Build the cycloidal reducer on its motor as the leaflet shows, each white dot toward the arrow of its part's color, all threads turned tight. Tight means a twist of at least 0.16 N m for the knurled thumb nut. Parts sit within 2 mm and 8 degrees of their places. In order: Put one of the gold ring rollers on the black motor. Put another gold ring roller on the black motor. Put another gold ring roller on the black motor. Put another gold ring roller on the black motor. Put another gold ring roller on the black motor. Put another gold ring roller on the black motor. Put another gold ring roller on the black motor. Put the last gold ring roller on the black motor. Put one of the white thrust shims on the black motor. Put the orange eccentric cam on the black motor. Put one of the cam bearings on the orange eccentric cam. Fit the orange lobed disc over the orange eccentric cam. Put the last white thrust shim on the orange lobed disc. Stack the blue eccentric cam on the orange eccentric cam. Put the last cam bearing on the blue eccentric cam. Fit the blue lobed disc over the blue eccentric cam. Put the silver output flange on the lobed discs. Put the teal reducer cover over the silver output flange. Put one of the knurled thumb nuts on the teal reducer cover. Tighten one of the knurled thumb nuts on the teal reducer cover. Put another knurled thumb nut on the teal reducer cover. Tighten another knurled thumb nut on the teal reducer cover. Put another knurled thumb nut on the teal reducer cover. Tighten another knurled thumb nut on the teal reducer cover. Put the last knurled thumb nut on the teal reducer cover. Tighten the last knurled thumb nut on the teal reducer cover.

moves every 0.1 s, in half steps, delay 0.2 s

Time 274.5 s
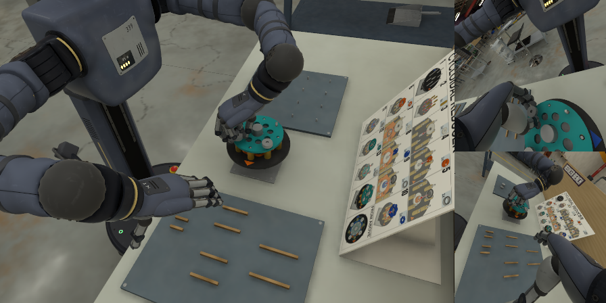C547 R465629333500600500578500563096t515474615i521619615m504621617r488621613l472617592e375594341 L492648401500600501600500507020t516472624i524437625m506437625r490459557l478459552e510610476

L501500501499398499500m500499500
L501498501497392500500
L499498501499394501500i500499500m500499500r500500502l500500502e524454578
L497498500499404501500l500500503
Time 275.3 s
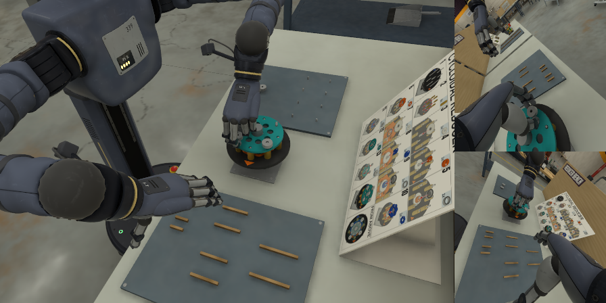C547 R465629333500600500578500563096t515474615i521619615m504621617r488621613l472617592e375594341 L492648401501600501512499599025t515473624i524434625m506433625r490460562l478460556e519597501

L500500500500408500500r500500502l500500502e494522463
L501498499499396499500r500500502
L499498499499388499500r500500502
L497498500500388500500t500497500i500502500m500502500r500500502e460478410
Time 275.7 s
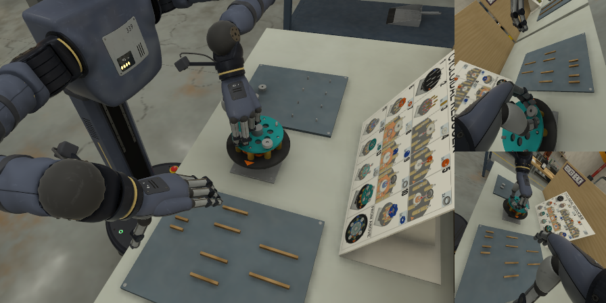C547 R465629333500600500578500563096t515474615i521619615m504621617r488621613l472617592e375595341 L492648401500600501456499590026t515473624i523433625m506433625r490460564l479461559e517597493

L500500500501408499500t500495500i500504500m500504500e459476421
L500500500501432499500t500495500i500504500m500504500
L501500501501462499500t501500500i500505500m500504500
L501500501501486499500i500505500m500504500
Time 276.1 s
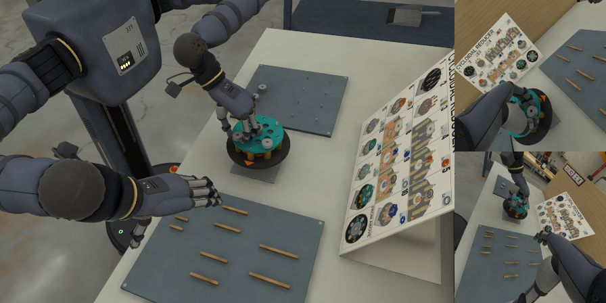C547 R464629333500600500578500563096t515474615i521619615m504621617r488621613l472617592e375595341 L492648401500600500406500533021t514471625i523436625m506436625r490460566l479461559e510593478

Lt501495499i500501500m500501500
L499502501t501488497i500501499m500501499r500500498l500500499
Lt502483496i499503498m500503498r500500497l501500497
Li499505498m500505498
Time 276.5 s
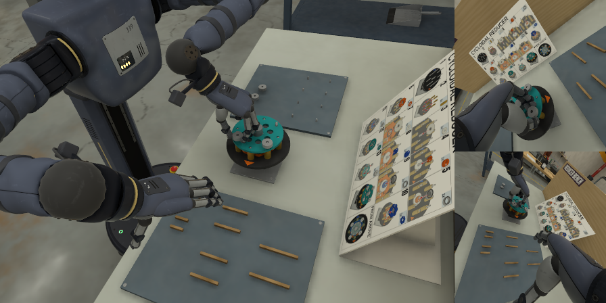C547 R465629333500600500578500563096t515474615i521619615m504621617r488621613l472617592e375595341 L492648401501600500404501527020t514472625i524438626m506438625r490460566l479461559e509593477

L501500501501504501500r500500497l501499497
L503500500501516501500t502487496i499506498r500500497
L503500500500538500500r500500497l500500498
L500500500499568501500r500500497l500500498e528500555
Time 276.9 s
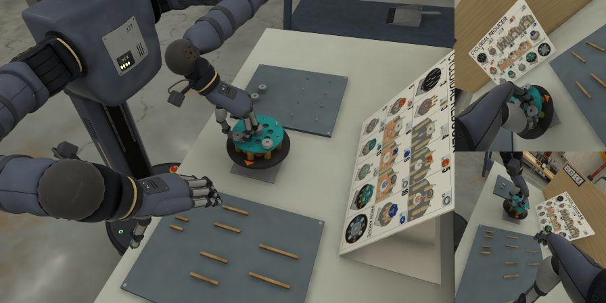C547 R465629333500600500578500563096t515474615i521619615m504621617r488621613l472617592e375595341 L492648401500600501404500529018t514469624i524437625m506437625r490460562l479460556e510594478

L500500500499588501500
L500500500500596500500t500490498i500504499m500503499r500499497l500499498
L500500500500598500500l500499498e528520571
L500500500500596503500t500489497i499505499
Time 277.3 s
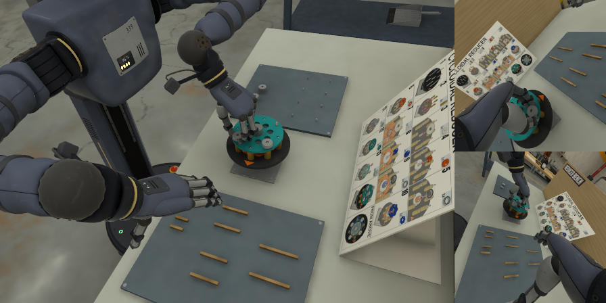C547 R465629333500600500578500563096t515474615i521619615m504621617r488621613l472617592e375595341 L492648401501600501439500579018t515470624i524437625m506438625r491460559l479460553e516595491

L500500500500594503500t500487496i499506498m500504498r499499499l500499499
L500500500499590501500m500505498l500499499
L499500499500586500500i499507498r499499499
L499500499500586500500r500498499
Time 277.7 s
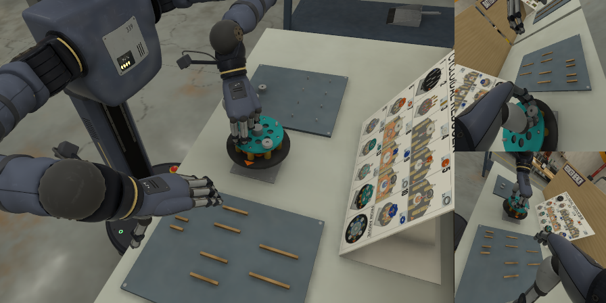C547 R465629333500600500578500563096t515474615i521619615m504621617r488621613l472617592e375595341 L492648401500600501495499600017t514469624i524437625m506437625r490459557l478458552e520601501

L499500499500590500500
L500500500500594500500
L499500501500596500500
L497500500500598500500
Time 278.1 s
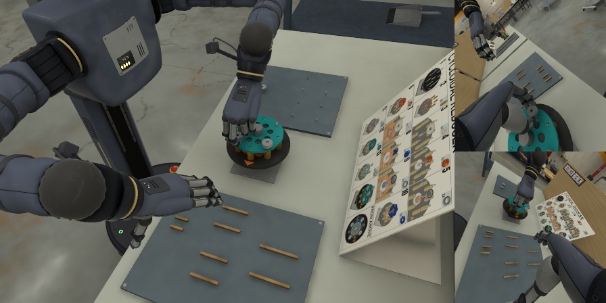C547 R465629333500600500578500563096t515474615i521619615m504621617r488621613l472617592e375595341 L492648401501600501556499583017t514469624i524437625m506438625r490457556l478458551e518610495

L497500500501598501500t501488497i499506499e463502413
L499500501501586501500t500495498i500502499m500502499
L499500501500566500500t501500500i500499500m500499500
L499500501500524497500t500501500i500498500m500498500
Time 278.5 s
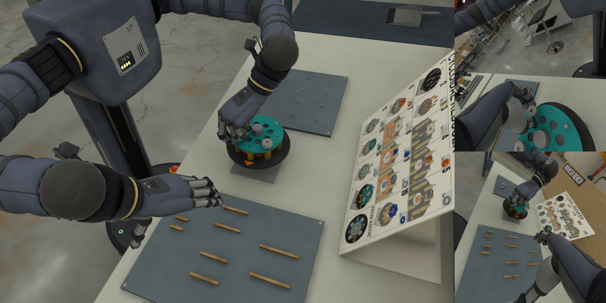C547 R465629333500600500578500563096t515474615i521619615m504621617r488621613l472617592e375594341 L492648401500600500598500519018t514470624i524437625m506438625r490457556l478458551e512612478

L499500501500480497500t500502500i500497500m500496500e512496519
L501500501500438497500t499501500
L503500503501408499500
L501498501500394500500e540490596
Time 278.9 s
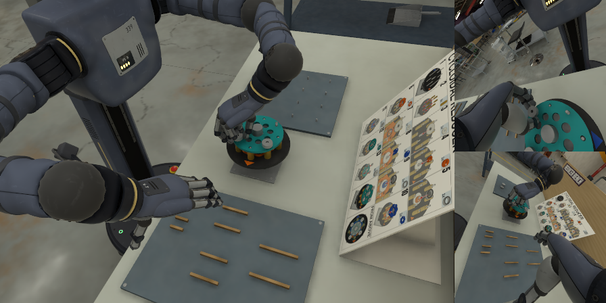C547 R465629333500600500578500563096t515474615i521619615m504621617r488621613l472617592e375595341 L492648400500600500598499520024t514473625i524435625m506435625r490457556l478458551e513611480

L500498503497392500500t500501499i500499500m500499500r500502504l500502502
L499498501497398500500r500501503l500501503e520448568
L499498501497408500500t501500500r500502507l501502506
L500500500499416499500l500500504
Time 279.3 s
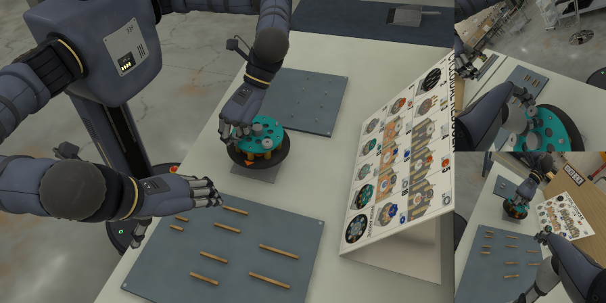C547 R465629333500600500578500563096t515474615i521619615m504621617r488621613l472617592e376595341 L492648401500600501550499587026t514474624i524433625m506433625r490458559l478459553e519606497

L500502500500418500500r500500504l500500502e498466507
L499500499500418500500r500500502l500500502e499500493
L499500499499414499500r500500502e496526471
L500500500499404499500
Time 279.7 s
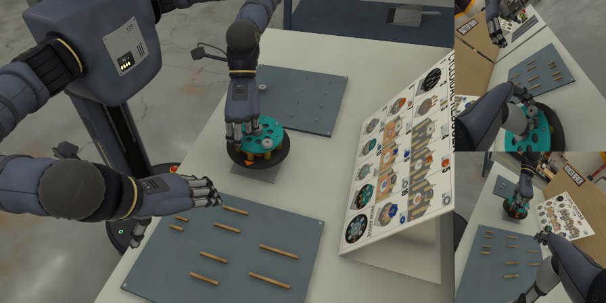C547 R465629333500600500578500563096t515474615i521619615m504621617r488621613l472617592e375595341 L492648401500600501498499600026t515473624i524433625m506433625r490459564l478460557e519599500

L500498500500396500500l500500501
L499498499500392500500r500500501
L499500499500394497500t500495500i500504500m500504500l501501501e460474413
L500500500500414497500
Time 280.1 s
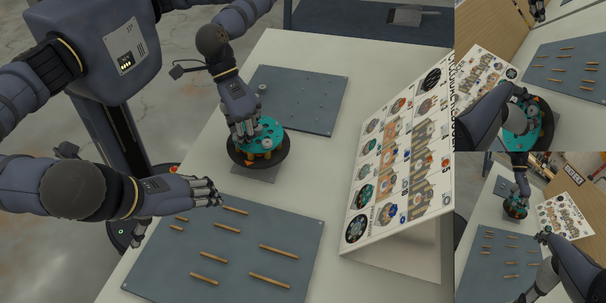C547 R465629333500600500578500563096t515474615i521619615m504621617r488621613l472617592e375595341 L492648401499600500433499574026t515473624i524433625m506433625r490459565l478460559e516599488

L500498503501444499500t500495500i500504500m500504500e472488450
L500500503503484500500t500500499i500504500m500504500
L501500501503522500500i500504500m499500500
L501500501501560501500t501494498i499501499m500502499
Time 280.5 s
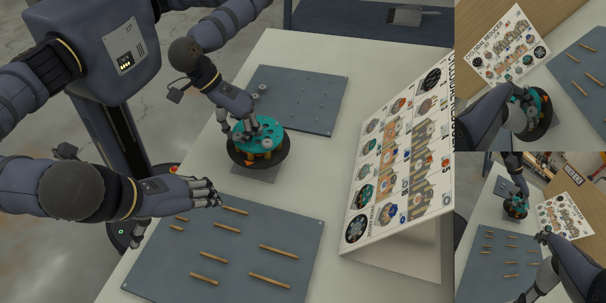C547 R465629333500600500578500563096t515474615i521619615m504621617r488621613l472617592e375595341 L492648401500600500405500530020t514470625i524437625m507435625r490459566l479461559e510596478

L499500501501586501500t501487498i499501499m500503499r500500497l500500498e534502571
L500500503500596500500t501485497i499503499m500505498
L501500501500598500500i499505499r500500497l501500497
L501500501499598501500t499487496m500506497r500500497
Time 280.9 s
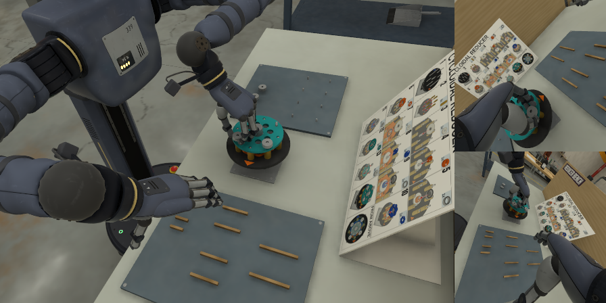C547 R465629333500600500578500563096t515474615i521619615m504621617r488621613l472617592e375595341 L492648401500600501429499571018t516469624i523437625m506436625r490459565l479461558e516597490

L503500500499596501500i499506498r500500497l501499497e515518550
L503500500499590501500m500506498r500500497
L501498499499586501500r500500497l500500498
L501500499500588503500t498488496l500500498
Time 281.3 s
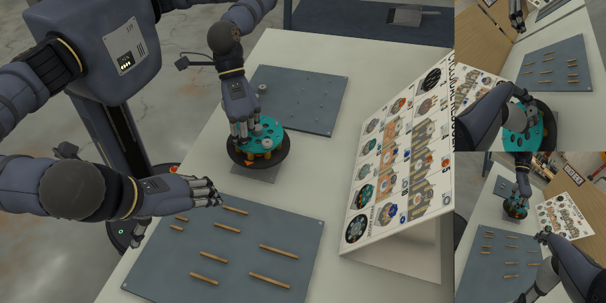C547 R465629333500600500578500563096t515474615i521619615m504621617r488621613l472617592e375595341 L492648401501600501492499600017t516469624i523438625m507437625r490460561l479460555e520602500

L501500499500590503500r500499497l500500498
L501500499501592501500e488534457
L501500499500596500500
L500500497500598503500r499499499l500499499e473510425
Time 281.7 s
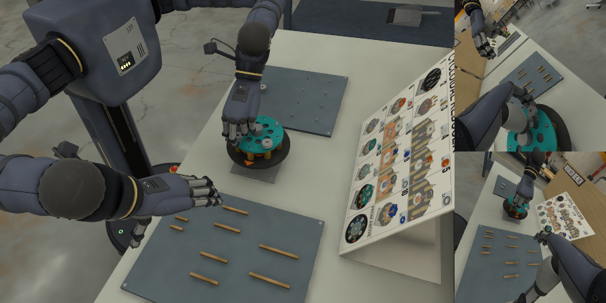C547 R465629333500600500578500563096t515474615i521619615m504621617r488621613l472617592e375594341 L492648401501600501553499584017t516469624i523438625m507437625r491459558l479460552e519610495

L500500497500600503500
L499498499501590501500t499494499i500503500m500503499e461492417
L499498499501570501500t500500501i500501500m500501500r501501500l500501501
Lt500501500i500498500m500498500
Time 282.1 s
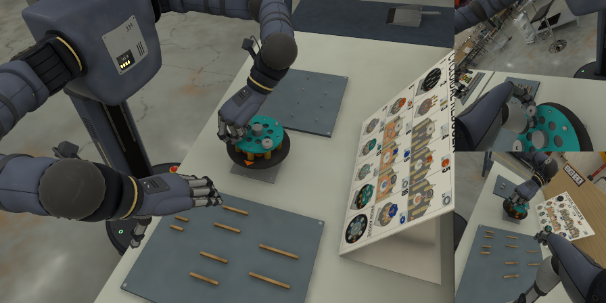C547 R465629333500600500578500563096t515474615i521619615m504621617r488621613l472617592e375594341 L492648401501600500596499529017t516469624i523438625m507437625r490458557l479459551e512611480

L499500499500490500500t500502500i500497500m500497500
L500500500500446500500t499502499i500497500m500496500e527502548
L500500503500412500500m500498500
L500498503499396499500r500500501e541488594
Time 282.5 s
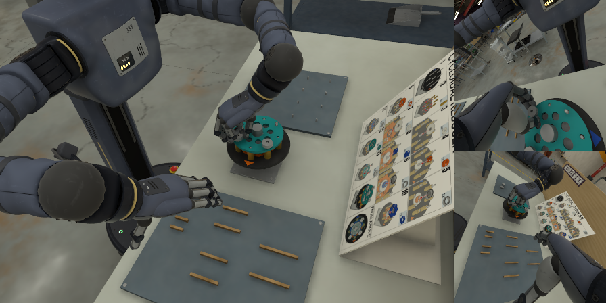C547 R465629333500600500578500563096t515474615i521619615m504621617r488621613l472617592e375594341 L492648400501600501598499518023t517472625i523435625m507434625r491459557l478460552e512611480

L499500501497394500500t499501500i500499500r499500503l500500503
L499498501499398501500r499501503e520448568
L497498500499406501500r499501506
L499498501497414500500l500500503
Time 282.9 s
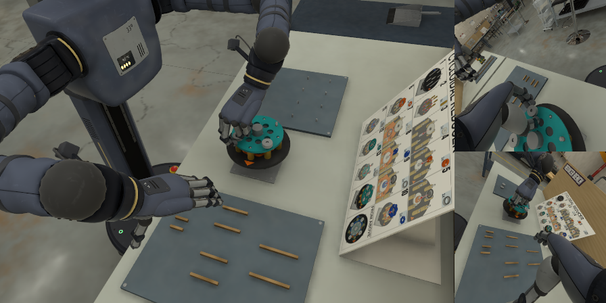C547 R465629333500600500578500563096t515474615i521619615m504621617r488621613l472617592e375595341 L492648401501600501553498585026t515473624i524433625m507433625r490460560l478460555e519605497

L499500501497418500500r500500504
L500498500500418500500l500500503e495474494
L499500499500416500500r500500502l501500502e496514474
L499500499500406500500e491524454
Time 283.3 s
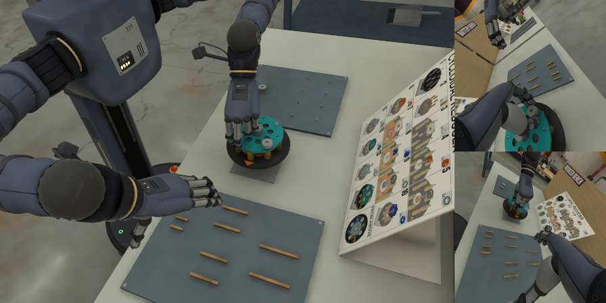C547 R465629333500600500578500563096t515474615i521619615m504621617r488621613l472617592e375595341 L492648401501600501501499600026t515474624i524433625m507433625r490460564l478461557e519595500

L500500500500394500500l501500501
L500500500499388499500
L499498499500390497500t500496500i500504500m500504500e461478414
L499498499501412499500t500495500i500505500m500505500
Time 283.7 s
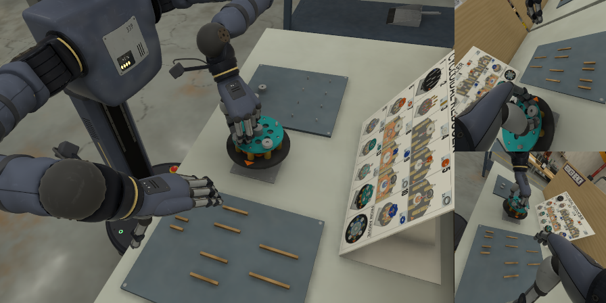C547 R465629333500600500578500563096t515474615i521619615m504621617r488621613l472617592e375595341 L492648401500600500435499576026t515474624i524433625m507433625r490460566l479461559e515597488

L500500500501438499500t500495500i500505500m500505500
L500502503503466500500t500501500i500505500m499500500
Lt501495499i500502500m499502499
Lt502490497i499503498m500504498r500500497l500500498
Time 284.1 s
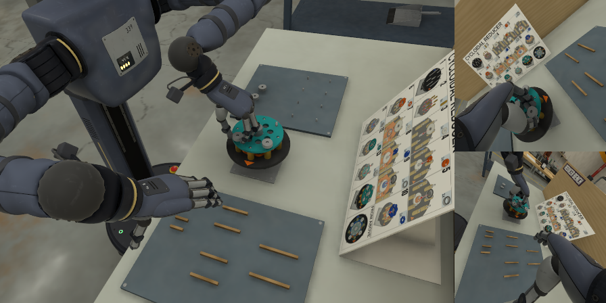C547 R464629333500600500578500563096t515474615i521619615m504621617r488621613l472617592e375595341 L492648400501600500404501529019t514471625i524438626m507436626r490460566l479461559e510595477

Lt502487496i499505497m500506497
L501500501500502500500t502490497i499505498m500505498r500500497l501500497
L501500501500514500500t501493498i499505499m500503499r500500497
L501500501500530500500i499504499r500500497l501499498
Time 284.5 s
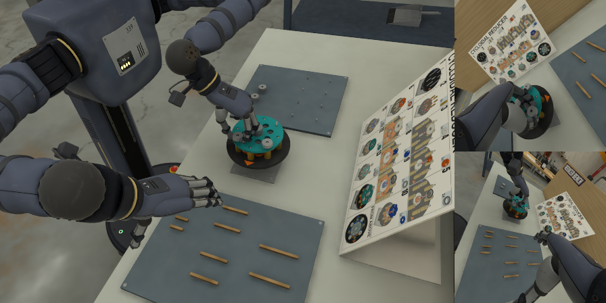C547 R465629333500600500578500563096t515474615i521619615m504621617r488621613l472617592e375595341 L492648401500600501404500527017t515469624i524438625m506437625r490460564l479461557e509595477

L500500500500558500500r500500497l500500498
L500500500501584501500r500500497l500500498e533504567
L501500501501596501500
L500500500499598501500t500491498m500503499r500499498l500499498
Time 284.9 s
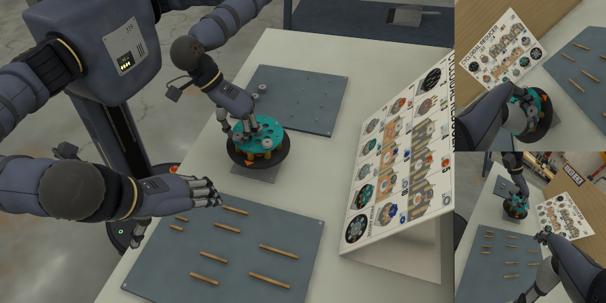C547 R465629333500600500578500563096t515474615i521619615m504621617r488621613l472617592e375595341 L492648401501600501417500556017t516470624i524438625m506437625r490461560l479460555e514596486

L500500500499596501500t500490498i499505499m500504499r500499498l500499498e523520565
L499500501499594501500t500488497i499506499
L500500500499590501500i499507498m500505498r500499499l500499499
L500500500500586503500l500499499
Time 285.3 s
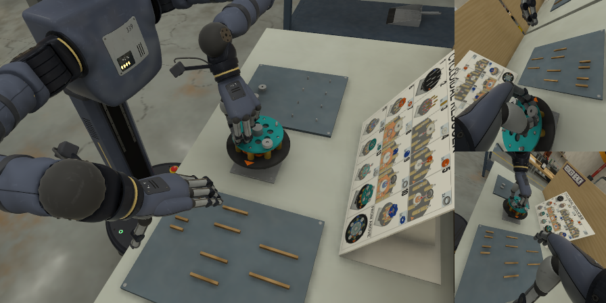C547 R465629333500600500578500563096t515474615i521619615m504621617r488621613l472617592e375595341 L492648401501600501482499598017t516469624i524437625m506437625r490460557l478459552e519600499

L500500500501586501500r500499499
L500500500500588500500
L500500500500592500500
L500500500500596500500r499498499
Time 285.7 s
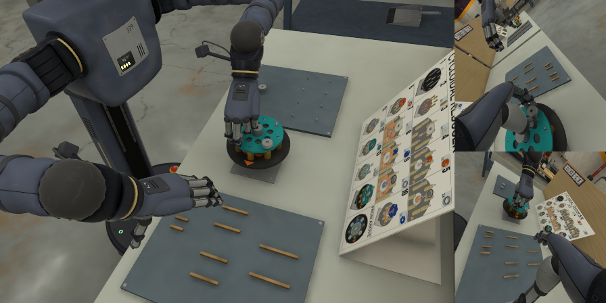C547 R465629333500600500578500563096t515474615i521619615m504621617r488621613l472617592e375595341 L492648401500600501537499593017t516469624i524438625m506438625r490459557l478458551e519608498

L500500500500598500500
L500500500500598500500e466502420
L499500501500590500500t500494498i499503499m500503499
L499498501500572500500t500499500i500501500m500501500r500501500
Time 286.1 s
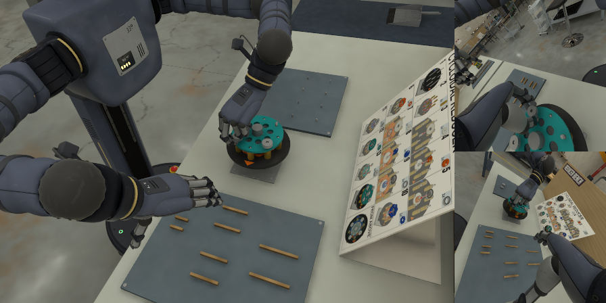C547 R465629333500600500578500563096t515474615i521619615m504621617r488621613l472617592e375595341 L492648401500600501592500539017t516469624i524438625m506438625r490457556l478458551e514612484

L499498501500538500500t500501500i500498500m500498500
L500500500501494499500t500502500i500497500m500497500
L501500501500450497500t500502500i500496500m500496500
L501500501500414497500m500498500e541502582
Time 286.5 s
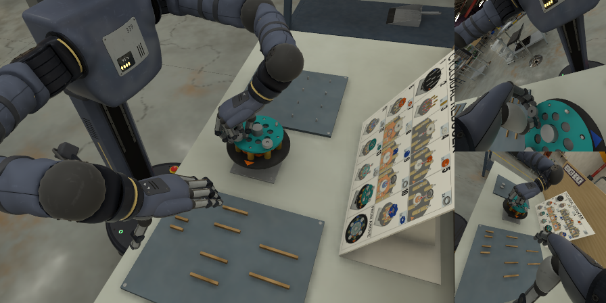C547 R465629333500600500578500563096t515474615i521619615m504621617r488621613l472617592e375595341 L492648401500600501600500508020t516472625i524437625m506437625r490458556l478458551e510612476

L501500501499396499500
L500500503497392500500e535480587
L499498501497396500500i500499500r500502502l501502502e524456572
L499498501497406500500t499500500m500499500r500501506l501502503
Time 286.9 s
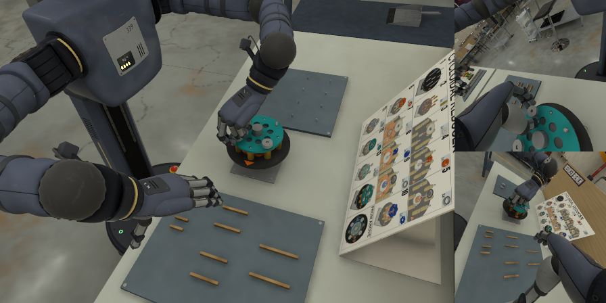C547 R465629333500600500578500563096t515474615i521619615m504621617r488621613l472617592e375595341 L492648401501600501576498565025t516473625i524434625m506434625r490458556l478458551e518611493

L499498501497414500500r500501505l500502506e505444533
L499502501499418501500i499500500l500501505
L500498500500418500500r500500502e497480497
L499498499500416500500r500500502l501500502
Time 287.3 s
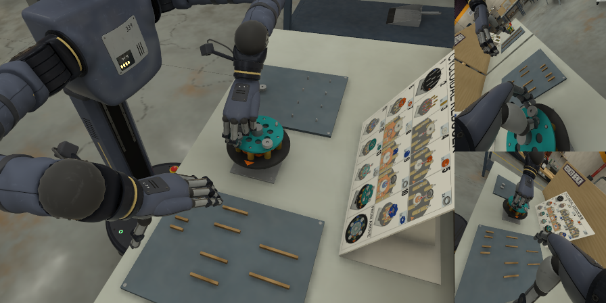C547 R465629333500600500578500563096t515474615i521619615m504621617r488621613l472617592e375595341 L492648401501600501518499598026t515473625i524433625m506433625r490460561l478461556e520599501

L499500499499408499500r500500502l501500502
L500500500499398499500r500500502
L499500499500392500500r500500502l500500501
L500498497501392499500t500497500i500502500m500502500r500500502e461476414
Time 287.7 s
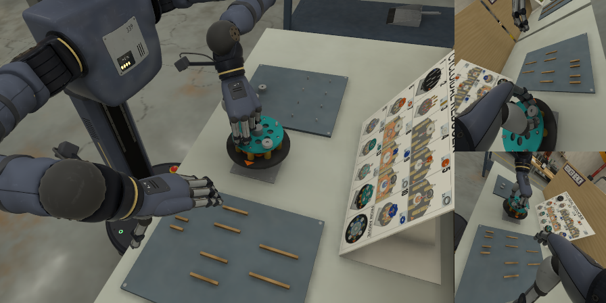C547 R465629333500600500578500563096t515474615i521619615m504621617r488621613l472617592e375595341 L492648401500600501454500589026t515473625i523433625m506433625r490460564l479461559e517596493

L500500500501408499500t500494500i500505500m500504500
L499500501501432499500
L499500501501472499500t501500499i500505500m500504500
L500500500501510499500i501500500m500504500
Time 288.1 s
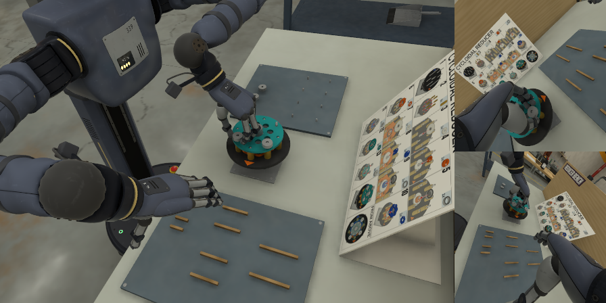C547 R464629333500600500578500563096t515474615i521619615m504621617r488621613l472617592e375595341 L492648401500600500406500533020t514471625i523436626m506436625r490460566l479461560e510593479

L501502501501550501500t502494499i500502500m500501500
L499502501501580501500t501487498i499503499m500501499r500500498l500500498e532504563
L500500503501594501500t500486497i499505498r500500497l501500497
L501500501500598500500i499506498m500503498r500500497
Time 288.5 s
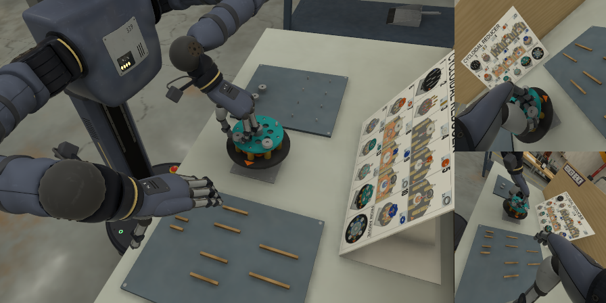C547 R465629333500600500578500563096t515474615i521619615m504621617r488621613l472617592e375595341 L492648401500600500415500553019t515471624i524437626m506438625r490460566l479461559e514594485

L501500499500596500500t499488497i499507498m500505498r500500497l501499497
L501500499500594503500t499487496i499508498r500500497
L501500499500592503500m500505498r500500497l500500498e512524538
L501498499499588501500r500500497l500500498
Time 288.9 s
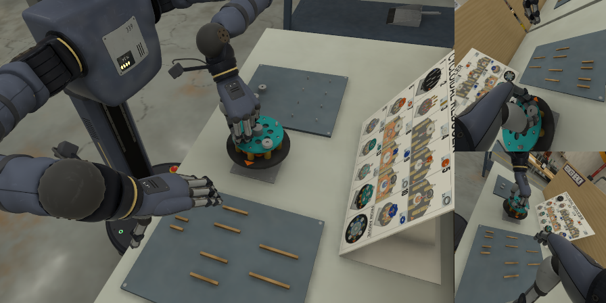C547 R465629333500600500578500563096t515474615i521619615m504621617r488621613l472617592e375595341 L492648401501600502478499598017t515469625i524437625m506437625r490460561l479460555e519599498

L501498499499586501500l500500498
L501500499500588503500
L501500499501590501500t499487496r500499498l500499498
L499500499501594501500
